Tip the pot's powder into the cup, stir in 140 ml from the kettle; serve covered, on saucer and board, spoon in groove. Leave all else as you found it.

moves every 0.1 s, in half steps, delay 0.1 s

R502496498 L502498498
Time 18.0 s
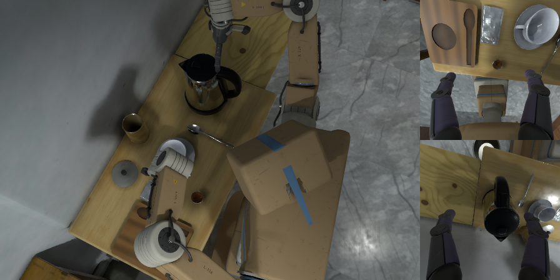C568 R494807449500600500472500404126t500426646i500574647e547731432 L455829336500600500528500596126t500575646i500426647e460746283

R502492498 L502492498
R502480498e497480496 L502480498e501486504
R504462497e497462496 L503464495e500470502
R503448495e497450494 L503450495e503460504
R501442496e494448489 L502444498e507456503
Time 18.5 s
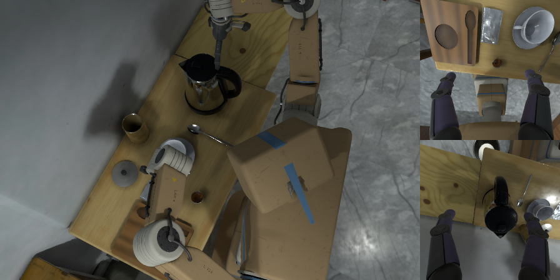C568 R495801449500600500472500404126t500426646i500574647e548727431 L455824336500600500528500596126t500575646i500426647e460742283

R502446498e494452491 L502448498e507458505
R502454498e495456495 L502454498e505462503
R502460498e496458499 L502458498e503464504
R502458498e496458499 L502458498e503462504
R502458498e496458499 L502460498e501464504
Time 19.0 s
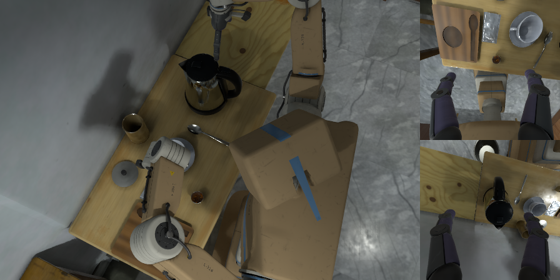C568 R495789449500600500472500404126t500426646i500574647e547714429 L455811337500600500528500596126t500575646i500426647e461731283

R501468496e494462503 L502470498e497470505
R501484496
hold
R502498498
hold
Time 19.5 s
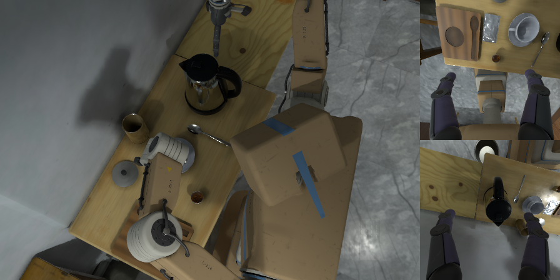C568 R494784449500600500472500404126t500426646i500574647e547706429 L455807337500600500528500596126t500575646i500426647e461725283

L503496495
L503496495
B498498494
B496496485
B493493474
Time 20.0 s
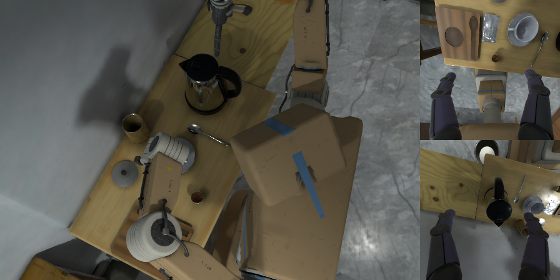C568 R496784449500600500471500404126t500426646i500574647e548706429 L456806338500600500529500596126t500575646i500426647e461725284

B490490463
B487487453
B484485445
B482483438
B480481430
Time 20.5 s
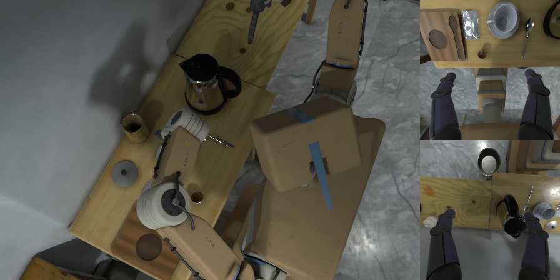C568 R528784459500600500456500410126t500426646i500574647e573706430 L470806355500600500544500590126t500575646i500426647e465725299

B478480425
B477479422
B476478420
B476478420
B476479420
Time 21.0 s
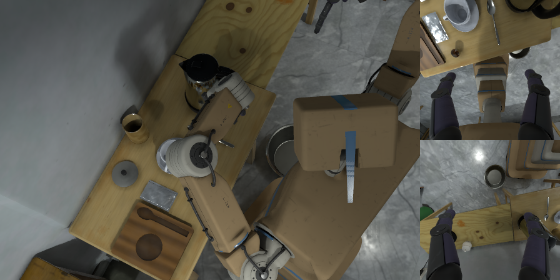C568 R585784462500600500432500426126t500426646i500574647e619706422 L500806379500600500568500574126t500575646i500426647e479725325

B478480424
B479481428
B481482434
B483484440
B485486448
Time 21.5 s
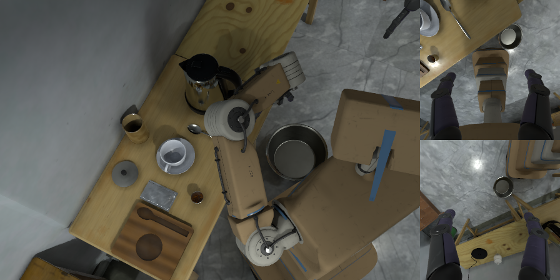C568 R637784450500600500415500447126t500426646i500574647e660706402 L533806392500600500585500553126t500575646i500426647e499725347

B488488459
B491491469
B495494479
hold
hold
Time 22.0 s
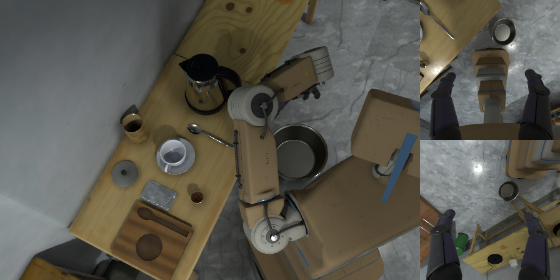C568 R660784439500600500409500458126t500426646i500574647e679706387 L549806396500600500591500542126t500575646i500426647e512725356

hold
hold
hold
hold
hold
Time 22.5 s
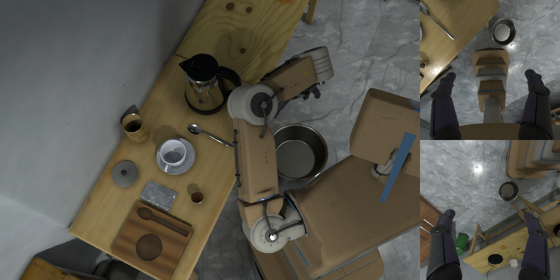C568 R660784440500600500409500458126t500426646i500574647e680706387 L549806396500600500591500542126t500575646i500426647e513725356

hold
R504502491501504506500 L494502499499496494500t500491500i500510500
R511510484502508512500 L488506500498492488500t500488500i500512500
R512522475503514524500 L480512504498486478500t500489500i500511500e441520499
R506534468501520535500e590562471 L471520506496480468500t500492500i500510500
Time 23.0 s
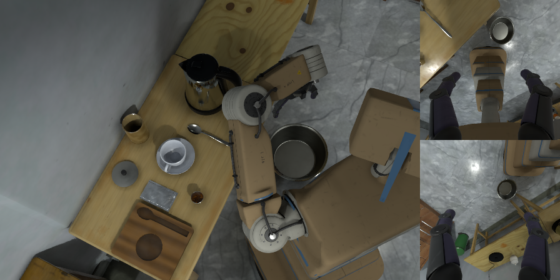C568 R661786438494600501408495462126t500426646i500574647e684708385 L548808397506600499589495546112t500565646i500436647e509726357

R487540466498522543500e592576468 L462526505495474462500t500494500i500511500
R470540469496522545500e585594476 L456530502494470458500t500495500i500511500
R457532476494520544500e567600489 L453534497492468459500t500494500i500509500
R453526480491516540500 L451536491492466459500t500493500i500504500
R455518486490514534500 L453536487492466461500t500492500i500503500
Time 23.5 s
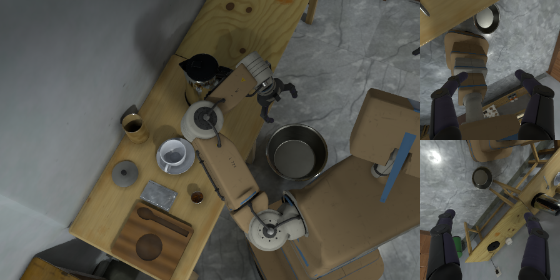C568 R654796431456590504412457480126t500426646i500574647e707731378 L538816398541591499568471568087t500554646i500451647e482740353

R451514489490512532500 L452538481492464461500t500501500i500505500
R446508492490512531500 L451538477493462463500t500493500i500519498
R438506494488512533500 L450538473491462463500t500498500i500500499
R424504498483514538500 L451538469491460465500t500495500i500502500
R413500502478514543500 L452538464492458467500t500501500i500491501
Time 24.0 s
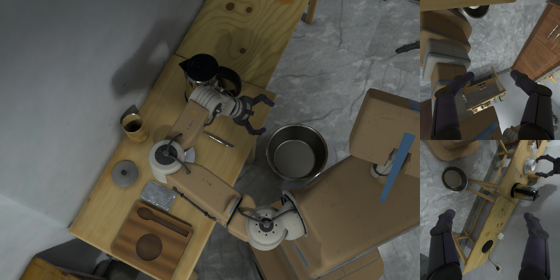C568 R638799430431572502428431496126t500426646i500574647e713746377 L526826393568573511528460587071t500547647i500460646e460760336

R406494508471514542500 L451536458492458469500
R405490512467512539500 L451534456490458471500
R399490515464512535500 L450534453491456473500
R397490518463512530500 L450534451491454473500
R397492518460510524500 L449532447489452476500
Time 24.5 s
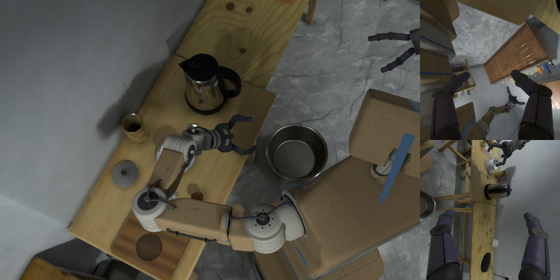C568 R612798433410544494456414526126t500426646i500574647e710759388 L513835383575556535481467592078t500548647i500454647e449775309

R398494520457508520500 L446530443488452480500
R396498522458508512500 L446526441488452482500
R398500522458508506500 L448526441489452484500
R396506520456508502500 L447526435487450486500
R399510517457508498500 L446522433488450488500
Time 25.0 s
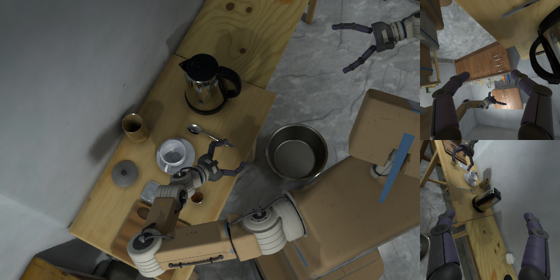C568 R584797439405528486469426560126t500426646i500574647e693778405 L498843369562549561438484577078t500548647i500453647e448776282

R399514517456508494500 L444520429486450490500
R399518515457510490500 L445520427484450493500
R401522513459510486500 L447518425485450495500
R400526511460512483500 L447514425485452497500
R404528508461514479500e399494524 L451510424484454499500
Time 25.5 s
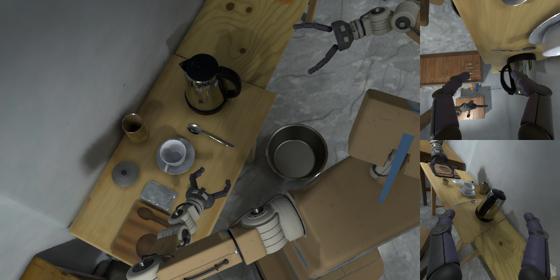C568 R557802443406528481470459586126t500426646i500574647e667785418 L482849351533556576409498541078t500548647i500453647e452766265

R405532506461516477500e397488518 L453510424482456499500
R413534504463518477500 L457506425482460501500e519468470
R425532502467518478500 L465504433484466503500
R447524500476514482500 L476500452488476502500
R467516500486510489500 L486500468492484502500
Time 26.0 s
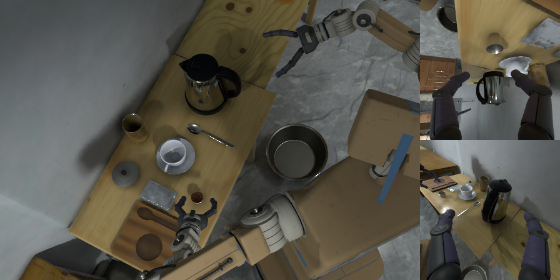C568 R533811445410540481477495597126t500426646i500574647e641783422 L469852332505568573400501507078t500548647i500453647e456756256

R488508500495506495500 L495498487
R498500500498504498500
hold
hold
hold
hold
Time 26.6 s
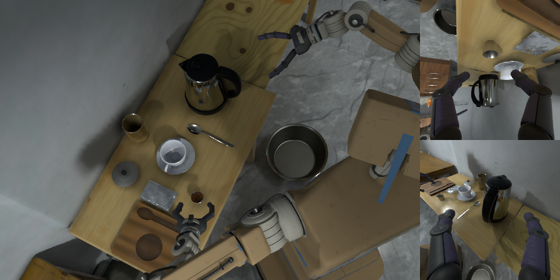C568 R530813445411542483481500598126t500426646i500574647e635782422 L468852329502569572400500502078t500548647i500453647e457754255

R506496497
R507496497 L504496499
hold
R504496499
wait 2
L503516507t500495500i500504500
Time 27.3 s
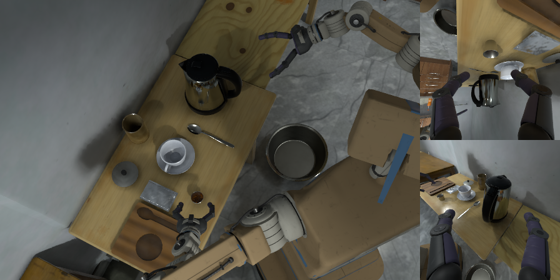C568 R530812445411542483481500598126t500426646i500574647e636782422 L468852329502569572400500502078t500548647i500453647e457754255

L503538516
L500552522i500504500
L499554525t500496500i500504500
L501556526498498502500t500496500i500504500
L501550526t500495499i500509499
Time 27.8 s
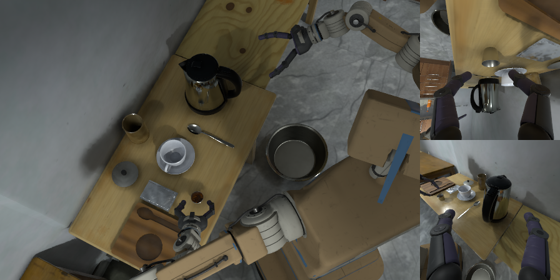C568 R530812445411542483481500598126t500426646i500574647e636782422 L468863334502569572400501502068t500543647i500458647e453764261

L503540524t500500499i500501499
L502530520t500500499i500500499
L502516512t500501500i500498500
hold
L502498500500500500500
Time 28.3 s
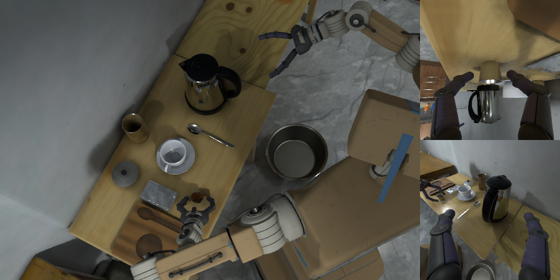C568 R530812445411542483481500598126t500426646i500574647e636782422 L468873340501570572400500502062t500540646i500461646e452775268

hold
L502496500
hold
hold
hold
L502496498
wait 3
Lt500495500i500505500
hold
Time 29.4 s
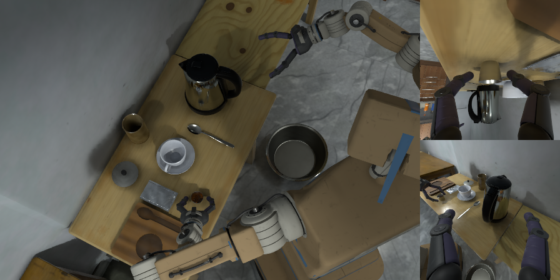C568 R530812445411542483481500598126t500426646i500574647e636782422 L467873340501570572400500502062t500540646i500461646e452775268

Lt500495500i500505500
Lt500495500i500505500
Lt500495500i500505500
Lt500495500i500505500
Lt500495500i500505500
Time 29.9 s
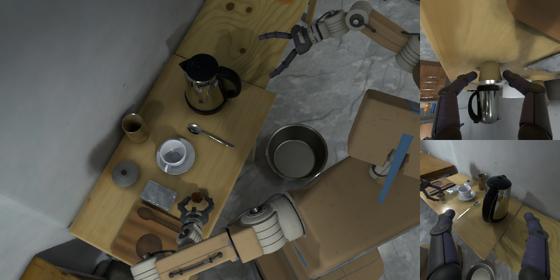C568 R530812445411542483481500598126t500426646i500574647e636782422 L467873340501570572400500502045t500531646i500470646e452775268

Lt500495500i500505500
Lt500495500i500505500
Lt500499500i500501500
Lt500496499i500507498
Lt500492497i500513496
Lt500489497i500517495
hold
L502488500t500489497
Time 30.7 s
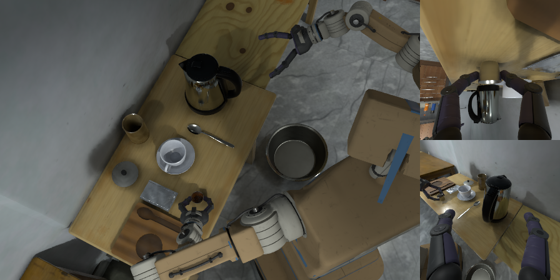C568 R530812445411542483481500598126t500426646i500574647e636782422 L467873340501570572400500502036t500526646i500474646e452775268

L502476500
L502466500
L504462501
L504470499
L502484500
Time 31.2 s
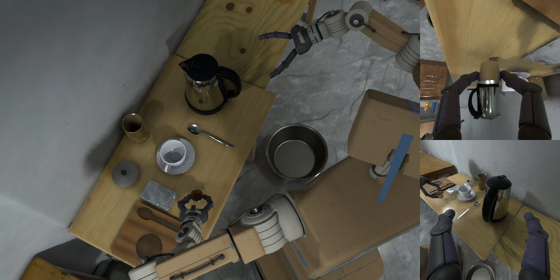C568 R530812445411542483481500598126t500426646i500574647e636782422 L468866340501570572400500502035t500526646i500474646e452769265

hold
hold
hold
L502470500
L501446504502500498500
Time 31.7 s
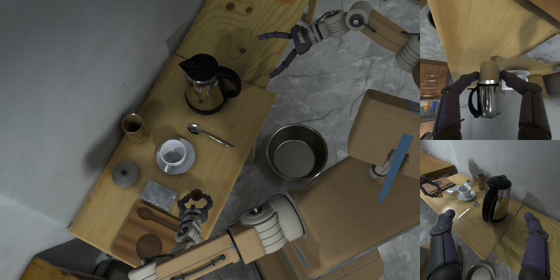C568 R530812445411542483481500598126t500426646i500574647e636782422 L468865340501570572400500502035t500526646i500474646e452769265

L493440526502502491500
L482448552505502483500
L475462572508502476500
L471476581509502474500
L470482585509504474500
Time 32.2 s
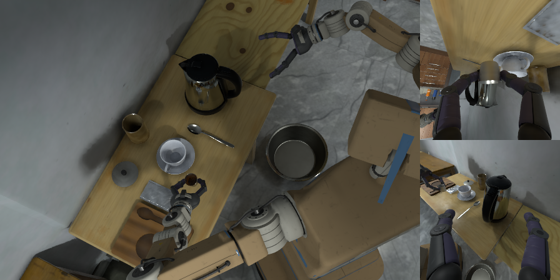C568 R530813445411542483481500598126t500426646i500574647e636782422 L462852355513565575401516503035t500526646i500474646e452765264

L471482585507504474500
L471482585507502474500
L471484581509500472500
L475486570508496468500e489534561
L480488555505490462500
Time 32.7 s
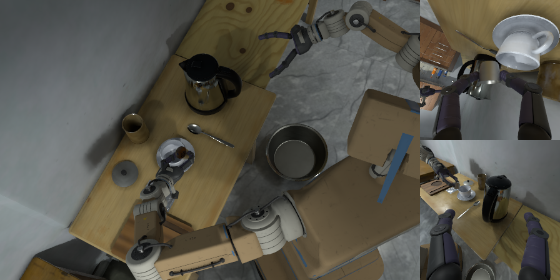C568 R530812445411542483481500598126t500426646i500574647e636782422 L456849375529554579408539507035t500526646i500474646e449773275

L488492533500484459500
L496498511498480456500
L498498502497478454500
L500498498498478456500
L500498498496478456500
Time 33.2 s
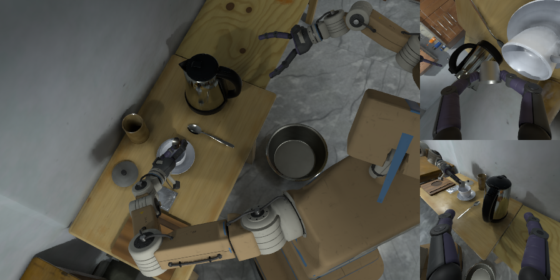C568 R530812445411542483481500598126t500426646i500574647e636782422 L453848381535542583431572493035t500526646i500474646e449779282

L500498498495480454500
L498498498495482452500
L495498497495482452500
L496498499493482452500
L498498498493484452500
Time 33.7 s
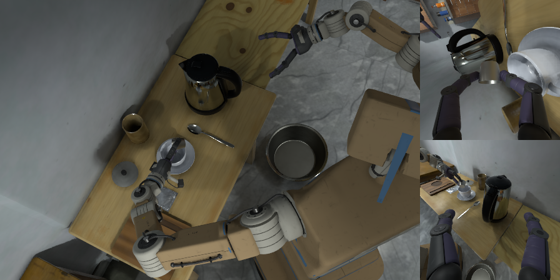C568 R530812445411542483481500598126t500426646i500574647e636782422 L452848381536532588470593479035t500526646i500474646e450784282

L497496496495486452500
L495498497495486450500
L493498497493488451500
L494498499493488451500
L495498497491488451500
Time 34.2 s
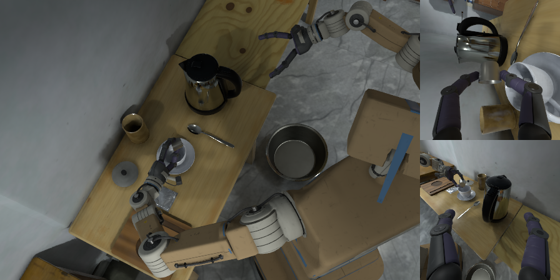C568 R530812445411542483481500598126t500426646i500574647e636782422 L449848381537521591521593470035t500526646i500474646e453792283

L495498497491490451500
L495498497493492452500
L495498497493492451500
L495496495493494451500
L495496495491494453500
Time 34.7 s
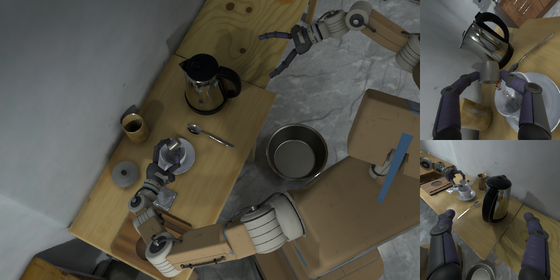C568 R530812445411542483481500598126t500426646i500574647e636782422 L448848380538512592559573466035t500526646i500474646e456797283

L497498496492494461500
L500496498496496470500
L502496498497498484500
L502496500
hold
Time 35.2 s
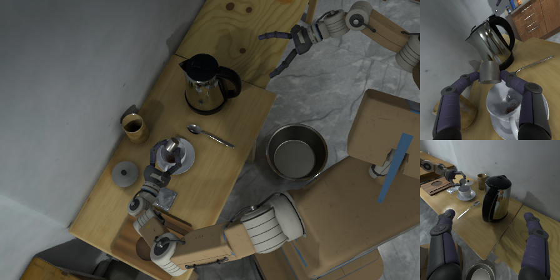C568 R530812445411542483481500598126t500426646i500574647e636782422 L446848380537507593577553465035t500526646i500474646e458801284

hold
hold
hold
L504496499502502510500
L506496499505504524500
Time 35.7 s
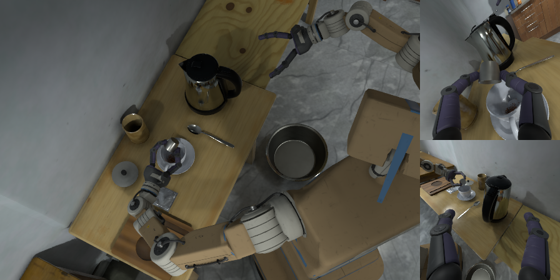C568 R530812445411542483481500598126t500426646i500574647e636782422 L447848380537507593577553465035t500526646i500474646e458801284

L508494500508508539500
L511494502510510551500
L511494502511510557500
L513494502512510561500
L515494501512512561500
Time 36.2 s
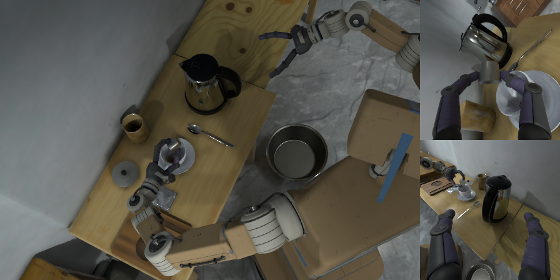C568 R530812445411542483481500598126t500426646i500574647e636782422 L449848380539517591541585467035t500526646i500474646e455795283

L513494502512512563500e483464505
L511494502510510561500
L511494502510512561500
L512496500509516559500
L510494500509520559500
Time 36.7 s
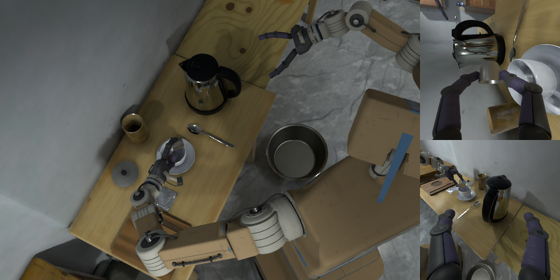C568 R530812445411542483481500598126t500426646i500574647e636782422 L451848381537529589484596476035t500526646i500474646e451786283

L508494498509524557500
L506494501507526558500
L506494501507524558500
L508494498507524558500
L509494496505524558500
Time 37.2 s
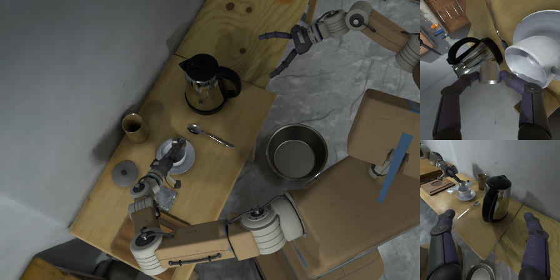C568 R530812445411542483481500598126t500426646i500574647e636782422 L452848381537541583434574492035t500526646i500474646e449779283

L511494492505524558500
L516498479503522557500
L521502459500516553500
L530506431494508544500
L537510407491502536500
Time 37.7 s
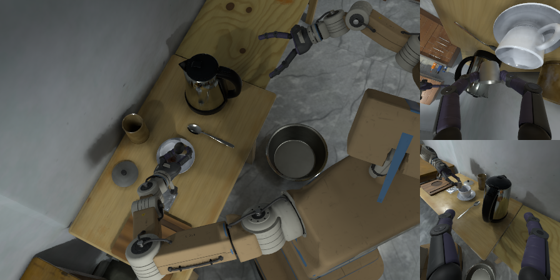C568 R530812445411542482481500598126t500426646i500574647e636782422 L456849372525557578406534506035t500526646i500474646e449771275

L541510396490500532500
L542512398490498531500
L540516403492498530500
L537526407491498528500
L527548430494498522500
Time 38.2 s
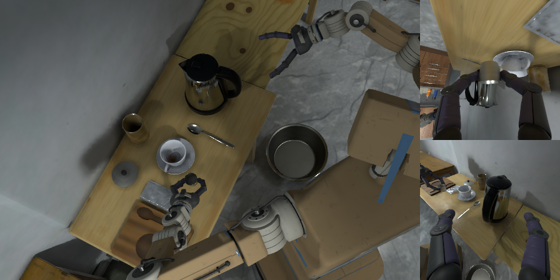C568 R531812445411542483481500598126t500426646i500574647e636782422 L466855345506568573400506502035t500526646i500474646e453762261

L516568458496498513500
L509568482
L505556495
L506540499
L504526499
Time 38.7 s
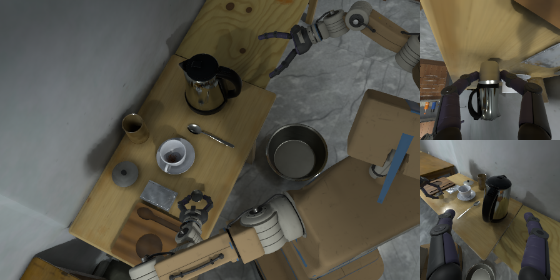C568 R530812445411542483481500598126t500426646i500574647e636782422 L467870340502569572400501502035t500526646i500474646e452771266

L502514498
L502502500
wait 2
Lt500492498i500512497
Lt500497499i500504499
Lt500501500i500499500
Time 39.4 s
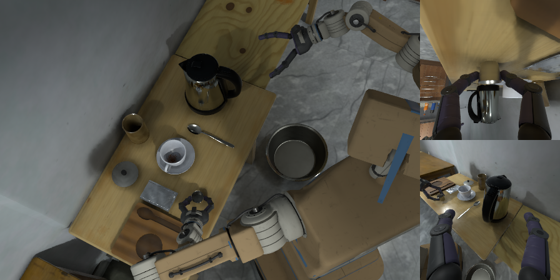C568 R530812445411542483481500598126t500426646i500574647e636782422 L468873340501569572400501501037t500526646i500473646e451775268

L502494498t500503500i500497500
L500474492t500505500i500495500
L501452485t500509500i500492500
L503432483t500507500i500494500
L506422489503498493500t500504500
L514432518506494477500
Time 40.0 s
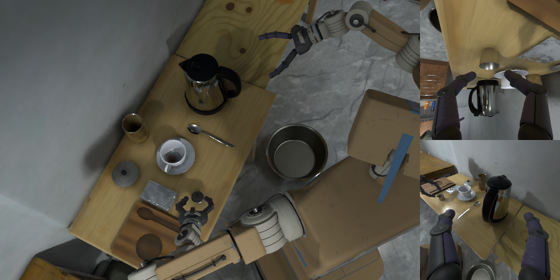C568 R530812445411542483481500598126t500426646i500574647e636782422 L468862337501570572400501501053t500536646i500466646e452767263

L520450549511490459500
L522468571513486451500
L523478579515484448500
L525484579515484448500
L525484579515484448500
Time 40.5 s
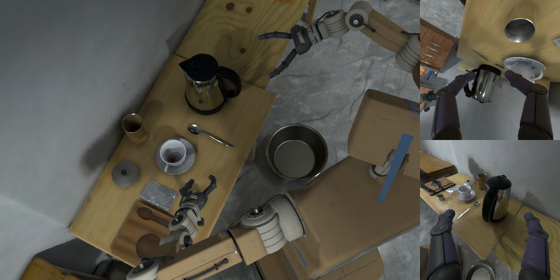C568 R530812445411542483481500598126t500426646i500574647e636782422 L474852355519556580411544491054t500536646i500465646e452767265

L528484580516484446500e484546556
L528484580515484448500e489550559
L526482583515484448500e493552560
L527486578515484448500
L528484580515484448500
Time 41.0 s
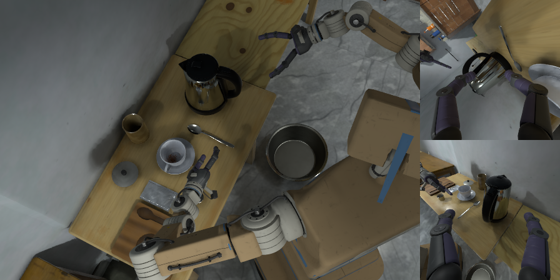C568 R530813445411542483481500598126t500426646i500574647e636782422 L480848375529535589440579488054t500536646i500465646e449778277

L527486578515484448500
L530486580515482448500
L530486580513482449500
L528488584513484451500
L528494590512486457500
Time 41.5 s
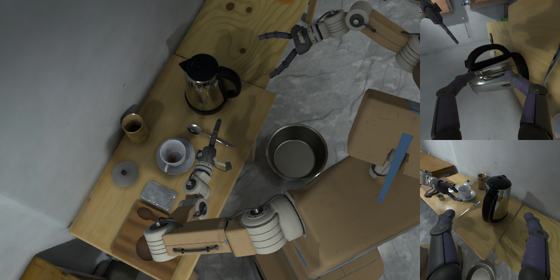C568 R530812445411542483481500598126t500426646i500574647e636782422 L487844397527510596486599493054t500536646i500465646e454795293

L528506594508488470500
L526516595504492481500
L519518580
L513516559
L506510529
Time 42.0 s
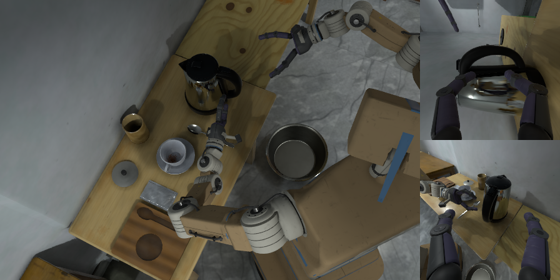C568 R531813445411542483481500598126t500426646i500574647e636782422 L494847421522499598507600499054t500536646i500465646e467810310

L503502507498498500500
hold
L500498498
hold
L502496502t500495500i500505500
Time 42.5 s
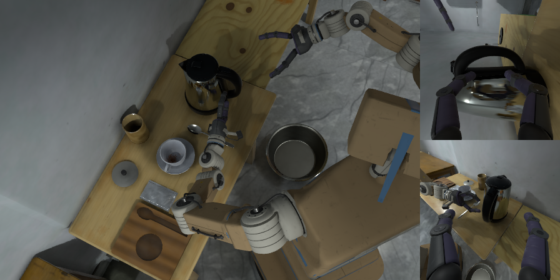C568 R531812445411542483481500598126t500426646i500574647e636782422 L494848423521500598507600498054t500536646i500465646e469811313

L505498513e510500522
L508498529t500495500
L510496541i500504500
L511496545t500490498i500515497
L511498545t500496499i500506499
